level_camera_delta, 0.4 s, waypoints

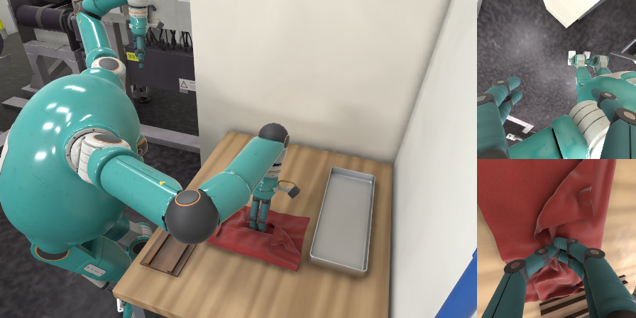R 61 681 624, -10 96 -26, -34 -28 -90, 0, tips 0 -8 146, 12 4 146, -12 6 147. L -344 482 1231, -9 99 -3, 25 -1 -97, 106, tips 0 62 145, 12 -61 146, -12 -61 146. Base. Camera 1583, 1 60 80, 100 -1 0

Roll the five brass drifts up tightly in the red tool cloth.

R502498503500500500519t500491500i500515500m500512500 L500500500500500500501t500501500i500501500m500500500 B500500500
